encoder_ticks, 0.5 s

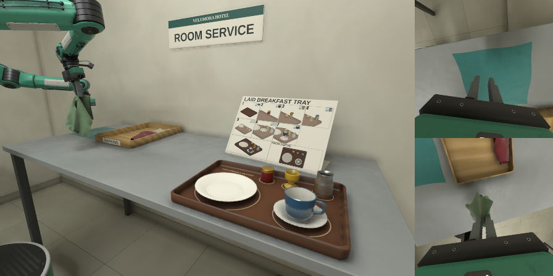R joints 96 40 -106 118 -94 89 -102, 491 -191 271, -1 -21 -98, -1 -98 21, 8. L joints 62 19 -72 64 -117 86 112, 700 123 106, -1 -1 -100, 94 -34 -1, 21. Torso joints 790. Base. Camera -118 -1288 335, 83 49 -25, 51 -86 0
3145,2507,841,3390,981,3059,885,8,2752,2260,1234,2779,715,3024,3327,21,790,0,0,2048

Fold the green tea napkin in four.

3113,2448,807,3362,943,3045,928,5,2750,2259,1233,2777,714,3022,3327,21,792,0,0,2048
